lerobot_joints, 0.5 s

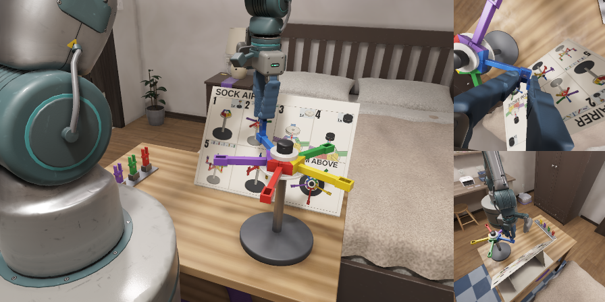R joints -4 25 110 0 45 38, 516 20 270, 1 0 -100, 57 82 1, 21. Torso joints 249. Camera -121 -410 543, 69 58 -44, 65 -76 1
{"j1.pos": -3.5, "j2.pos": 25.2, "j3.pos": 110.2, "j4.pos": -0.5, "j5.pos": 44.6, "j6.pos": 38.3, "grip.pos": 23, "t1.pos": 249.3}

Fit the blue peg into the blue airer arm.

{"j1.pos": -3.5, "j2.pos": 26.3, "j3.pos": 110.8, "j4.pos": -0.5, "j5.pos": 42.9, "j6.pos": 38.3, "grip.pos": 10, "t1.pos": 249.3}
